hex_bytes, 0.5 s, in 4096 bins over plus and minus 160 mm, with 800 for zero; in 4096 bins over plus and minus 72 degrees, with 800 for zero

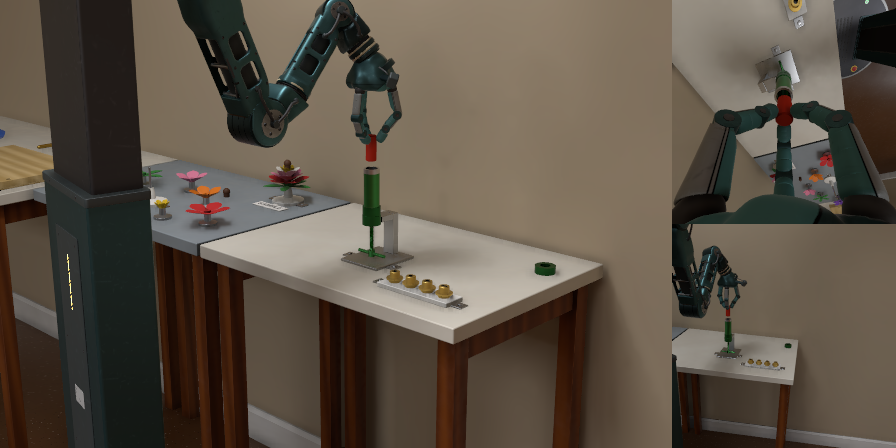R 66 401 2004, 0 100 0, -99 0 10, 17, tips 0 -17 152, 15 9 152, -14 8 153. Base. Camera 663, 0 28 96, 100 1 0

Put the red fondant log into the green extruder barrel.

8017F7A098117E57FFFAF800800800800800800800800800800800800
